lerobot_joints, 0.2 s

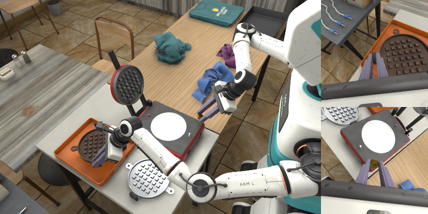R joints 93 24 -89 128 -119 90 -112, 424 -21 928, 53 13 -84, 53 -82 20, 28. L joints 72 23 -56 55 -149 76 53, 755 319 894, 56 29 -77, 47 -88 1, 12. Torso joints 302. Base. Camera 298 689 1770, 27 -61 -74, -93 -37 -4
{"right_j1.pos": 93.1, "right_j2.pos": 24.4, "right_j3.pos": -88.6, "right_j4.pos": 128.1, "right_j5.pos": -119.0, "right_j6.pos": 90.3, "right_j7.pos": -112.3, "right_grip.pos": 22, "left_j1.pos": 72.4, "left_j2.pos": 23.1, "left_j3.pos": -56.3, "left_j4.pos": 54.5, "left_j5.pos": -149.5, "left_j6.pos": 75.8, "left_j7.pos": 52.9, "left_grip.pos": 9, "t1.pos": 301.7, "forward.pos": 0.0, "left.pos": 0.0, "turn_left.pos": 0.0}

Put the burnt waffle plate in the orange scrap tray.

{"right_j1.pos": 92.6, "right_j2.pos": 24.4, "right_j3.pos": -88.2, "right_j4.pos": 128.3, "right_j5.pos": -119.3, "right_j6.pos": 90.6, "right_j7.pos": -112.3, "right_grip.pos": 0, "left_j1.pos": 71.4, "left_j2.pos": 24.5, "left_j3.pos": -59.3, "left_j4.pos": 55.9, "left_j5.pos": -148.3, "left_j6.pos": 73.3, "left_j7.pos": 55.7, "left_grip.pos": 0, "t1.pos": 302.3, "forward.pos": -0.1, "left.pos": 0.0, "turn_left.pos": 0.0}
